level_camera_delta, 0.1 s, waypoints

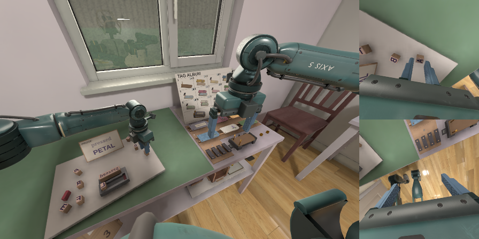R 151 242 275, 0 100 0, 97 0 23, 110. L -162 438 370, -1 100 -1, 76 0 -65, 27. Base. Camera 493, 0 59 81, 100 0 0

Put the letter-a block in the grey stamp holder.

R500500500 L504518504501498499500
